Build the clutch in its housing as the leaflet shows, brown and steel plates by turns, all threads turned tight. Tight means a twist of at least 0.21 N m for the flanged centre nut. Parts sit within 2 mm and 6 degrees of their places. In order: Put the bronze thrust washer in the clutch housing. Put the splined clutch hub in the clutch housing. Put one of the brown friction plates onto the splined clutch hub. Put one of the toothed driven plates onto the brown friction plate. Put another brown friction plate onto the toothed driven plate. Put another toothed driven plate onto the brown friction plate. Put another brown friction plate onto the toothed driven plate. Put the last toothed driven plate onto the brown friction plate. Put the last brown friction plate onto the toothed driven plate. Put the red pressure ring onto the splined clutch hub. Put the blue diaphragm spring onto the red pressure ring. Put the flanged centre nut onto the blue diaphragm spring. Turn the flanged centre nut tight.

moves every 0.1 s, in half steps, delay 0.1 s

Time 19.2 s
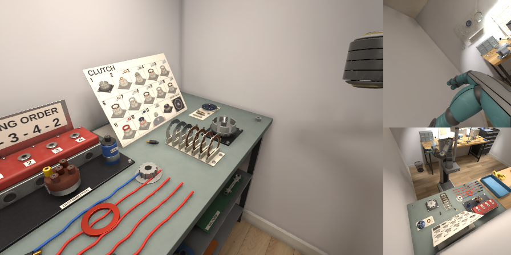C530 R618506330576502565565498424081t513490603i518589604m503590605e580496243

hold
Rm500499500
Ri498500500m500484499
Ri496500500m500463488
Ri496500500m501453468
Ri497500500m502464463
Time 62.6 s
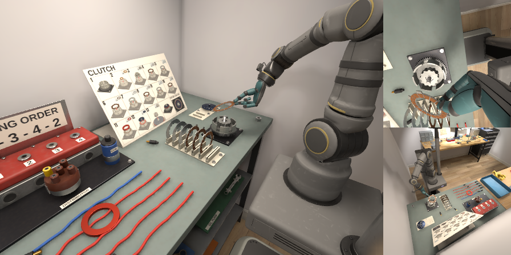C530 R549570424406535500534590474000t513532605i514542605m505538554e592495359

R509558513520500527500
R504558506511500515500
R500546502
R500528500t502509497i500497499
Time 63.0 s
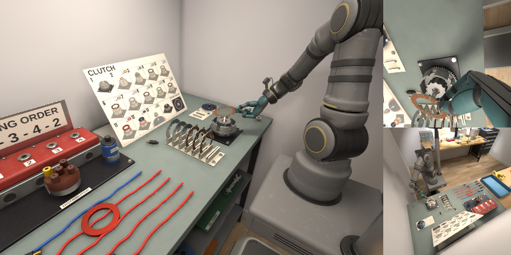C530 R552581429401513504512599490000t513532605i514542605m505538554e591497369

hold
hold
hold
R500508500498506496500
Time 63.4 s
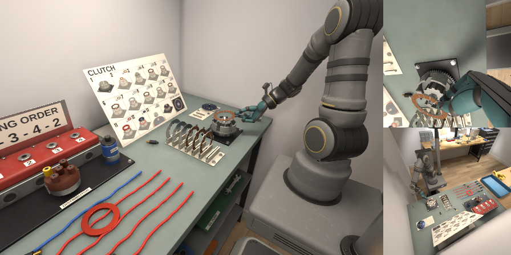C530 R553586429401511505511599491000t513532605i514543605m505538554e590498372

R504516498497510492500
R504516498497510492500
hold
hold
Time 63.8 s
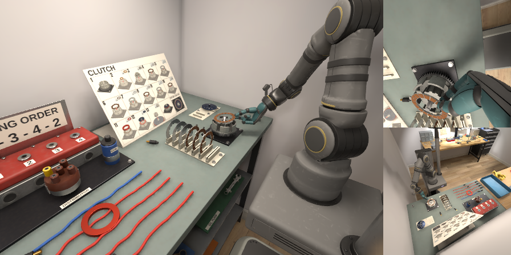C530 R553588428401514509513598489000t513533605i514543605m505538554e590498371

hold
hold
hold
R498500500
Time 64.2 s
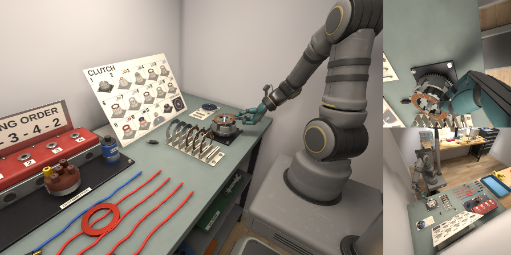C530 R553588428402515510514598489000t513533605i514543605m505538554e590498371

hold
R496500500
R498500502
hold
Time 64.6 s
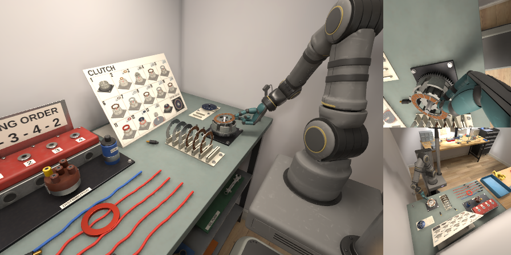C530 R553588428402515510514598489000t513533605i514543605m505538554e590498371

hold
hold
R500498500500500498500
R500498502500500496500
R500502502
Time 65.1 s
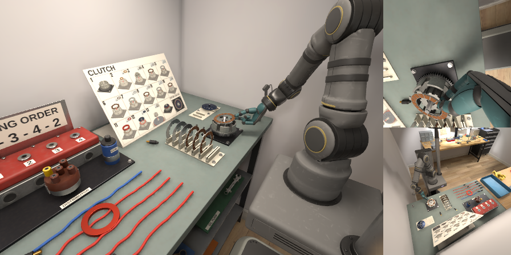C530 R553588428402516510515598489000t513533605i514543605m505538554e590498371

R500506502500500500500
R500508500500500502500
R500508500500500504500
R500508500500500504500t503509497i501496498
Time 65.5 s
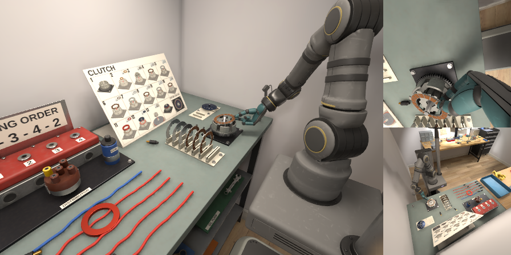C530 R553589429402516510515598489000t513533605i514543605m505538554e590498371

R500510500
R500512500500500504500
R500512500
R500512502500500504500
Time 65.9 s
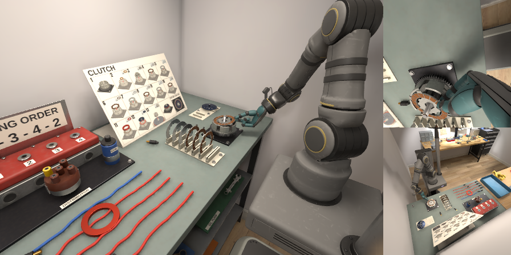C530 R553591428401514510512599489000t514533605i514543605m505538554e590499373

R500512500
R500512502500500502500
R500510500500500502500
R500508500
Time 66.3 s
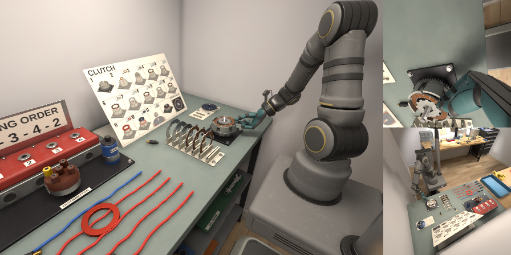C530 R554593428401512509511599489000t514533605i514543605m505538554e590499376

R500504500500500502500
hold
hold
hold
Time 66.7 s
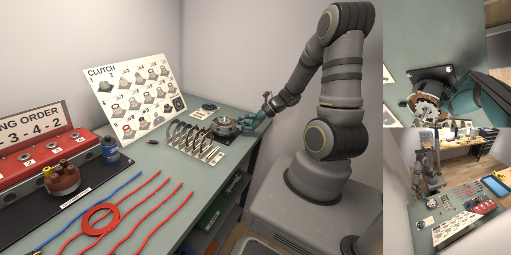C530 R554594428401511509510599489000t514533605i514543605m505538554e590500377

Rt501504499i500498500
R498498502t499500500i500501500
Rt500499500
Rt500498500i500501500
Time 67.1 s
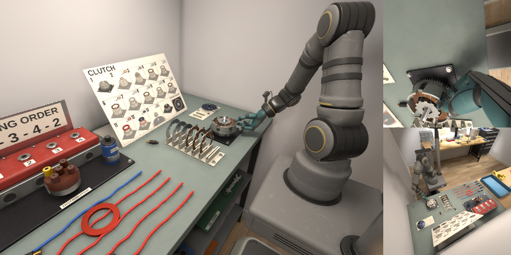C530 R554594428401511510510599489000t513532605i514544606m505538554e590500377

R500500502t501498500i500501501
Rt501497500i500502501
Rt500493500i499508500m500499503
Rt499496499i499507499m500499506
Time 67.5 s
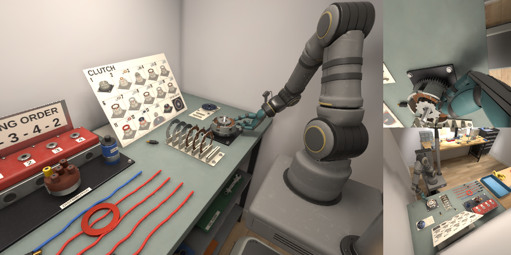C530 R554594429401511509510599489000t514529605i514547606m505537554e590500377

Ri499505499m500499506
Rt499500500
Rm500500502
Rm500500502
hold
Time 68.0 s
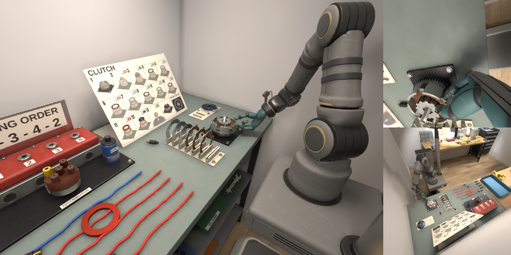C530 R554594429401511509510599489006t513526605i513552606m505536561e590500377

Rm500500502
R500498502
hold
R504498502
R512498499
R518498499
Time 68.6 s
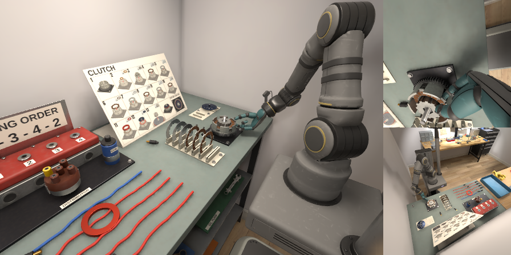C530 R554594429401511509510599489006t513526605i513552606m505536562e590500377

R522498498
R518494499502496500500
R512484499506492498500
R506470502514484495500
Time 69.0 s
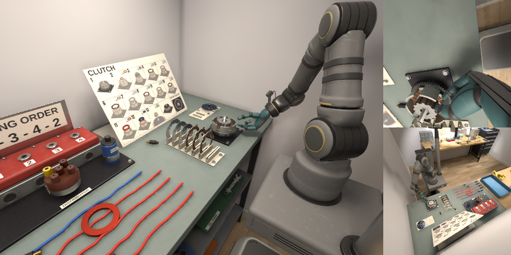C530 R557593428401511509510599489006t513526605i513552606m505536563e591500377

R500456500524474492500
R490444501531464490500
R482440497539454487500
R470444494543448485500
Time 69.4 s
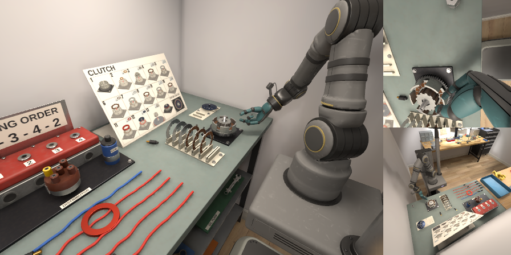C530 R558588428401514499514599501006t513526605i513552606m505536563e591498371

R461454491547446485500
R451464485547446487500
R443470484547446487500
R434474481547446485500
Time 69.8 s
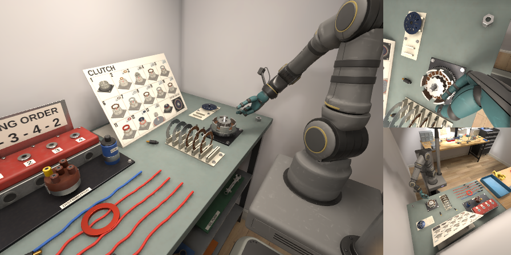C530 R552578425409529471517591537006t513526605i513552606m505536563e591496363

R428478479547446485500
R424480475547446485500
R420482476547446487500
R418484474547446487500
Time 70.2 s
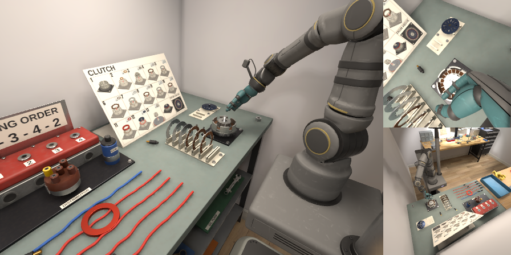C530 R540574421426548453507575566006t513526605i513552606m505536563e591495357

R416484472547446487500
R416484472547446485500
R418486472547446485500
R420486474547446485500
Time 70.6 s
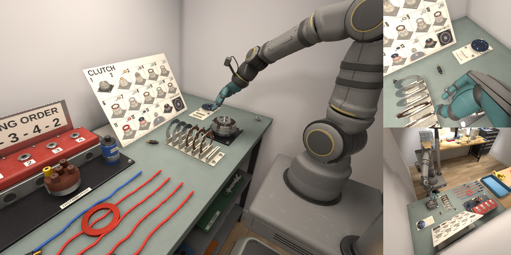C530 R527572416445566449489555583006t513526605i513552606m505536563e590495354

R424488473547446487500
R428490473547446487500
R432492475547446487500
R440498476547446487500
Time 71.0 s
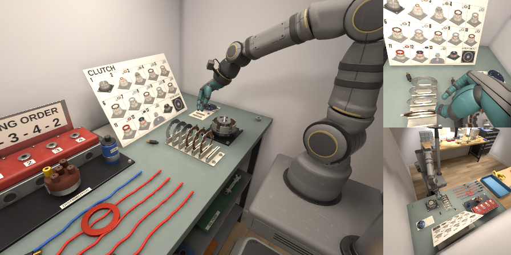C530 R512571411472587459460528587006t513526605i513552606m505536563e588495354

R448502480547446487500
R461510483545450487500
R471514486541454487500
R481514489535460489500
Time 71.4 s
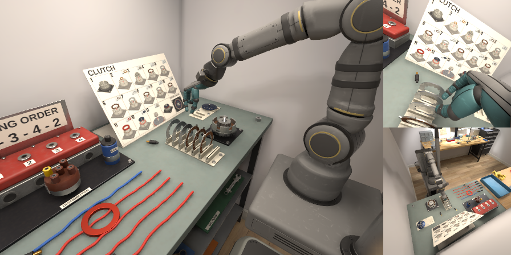C530 R504571407489597478437511577006t513526605i513552606m505536563e586495355

R490512495527468490500
R494508498518478495500
hold
hold
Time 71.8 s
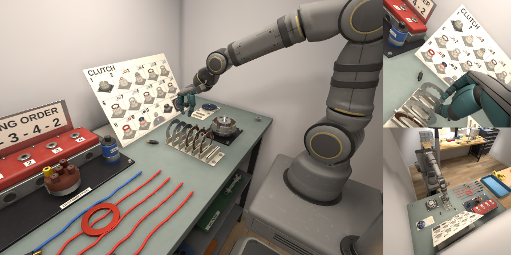C530 R501574406499600498420501559006t513526605i513552606m505536563e585495356

hold
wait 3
R502500502
hold
hold
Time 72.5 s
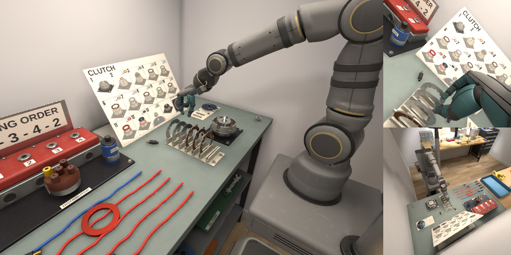C530 R501574406499600499419500558006t513526605i513552606m505536563e585495356

hold
R504522500
R506544500
R506550500
R502540500
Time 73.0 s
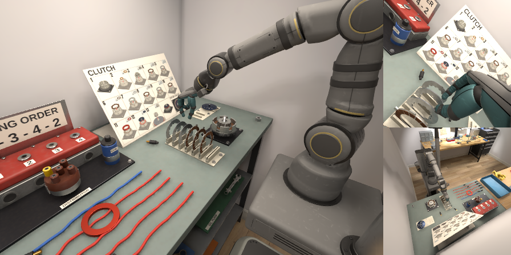C530 R501576406499600499419500558006t513526605i513552606m505536563e584495356

R502532500
R500526500
R500518500
hold
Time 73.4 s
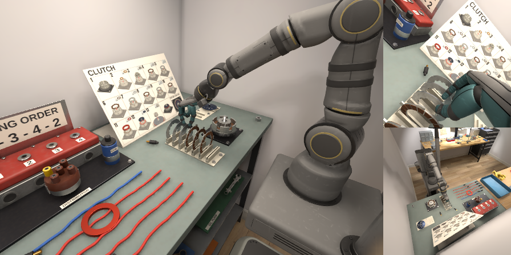C530 R502584406499600499419500558006t513526605i513552606m505536563e582496359

hold
hold
Rt500504500i500496500
Rt500506500i500494500
Rt500506500
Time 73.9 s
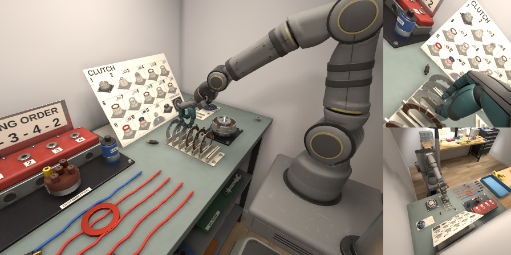C530 R502585406499600499419500558005t513526605i513552606m505536563e582496359

Rt500506500i501494500
Rt500506499i501494499
Rt500503499i500497499
R500498502t501507498i501493498m500500499
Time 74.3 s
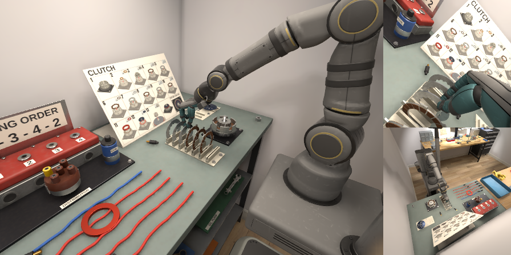C530 R502585406499600499419500558000t513533605i514545606m505536563e582496359

R500484502t501510496i502490496m500500497
R500468502
R500458502i502490496m500500497
R500458502m500500497
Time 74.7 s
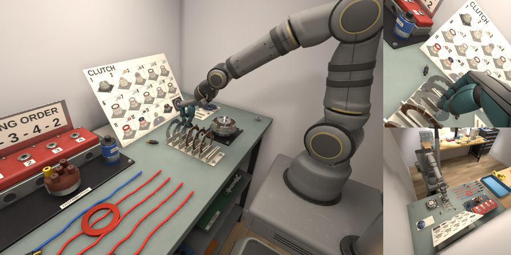C530 R502584406499600499419500558000t513534604i514544606m505536561e583496358

R500470502
Rt501509497m500500497
hold
hold
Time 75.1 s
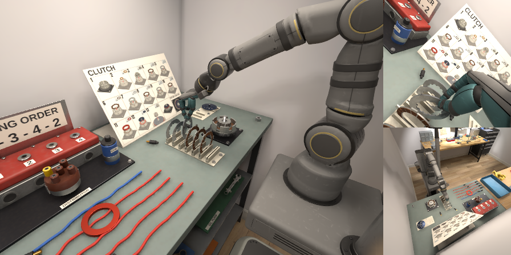C530 R502577406499600499419500558000t513535604i515544606m505536557e585495356

R500472502496512494500m500500498
R500444504491526489500
R503412508487540483500
R509400511482552479500t502509497m500501498
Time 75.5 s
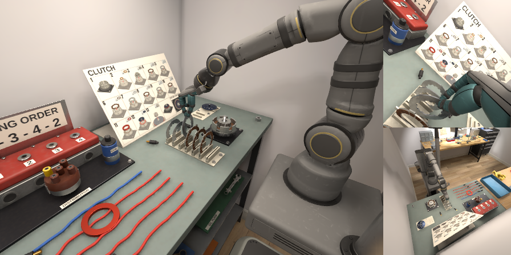C530 R502573406502600497423504563000t512535604i515544606m505536555e585495355

R517406515476560476500
R525424518472564476500
R534452522470566478500
R540476525469566480500
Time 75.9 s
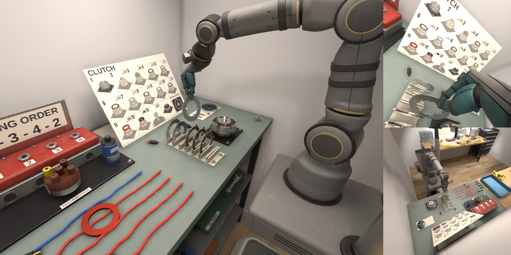C530 R505556408512597481451523584000t513535604i515544606m505537553e582496358

R546496527465566484500
R552510528463566489500
R558518530463566493500
R562524532464564497500
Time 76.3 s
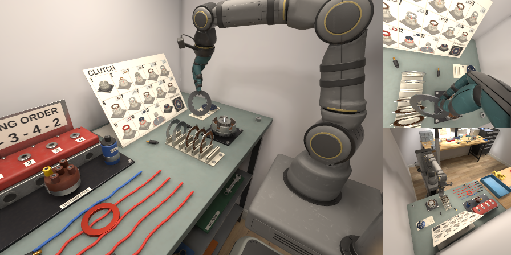C530 R513554411508590456491544589000t513535604i515544606m505537553e578497364

R564528531464564501500e510504529
R566530531464566505500
R568530531465566509500
R568530529465564513500
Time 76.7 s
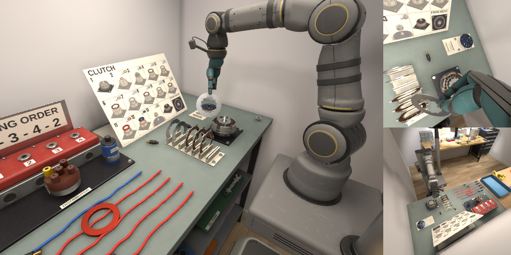C530 R524558416486577438525563573000t513535604i515544606m505537553e580498369

R568530529465564517500
R566530527467566518500
R566530525471566522500
R562530522474566524500
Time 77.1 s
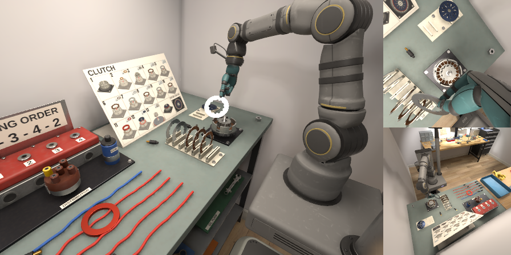C530 R535563421453560435543580543000t513534604i515544606m505537553e583498371

R558530520476566528500
R553532516478566530500t503509497
R547534515482564531500
R541538509486564533500
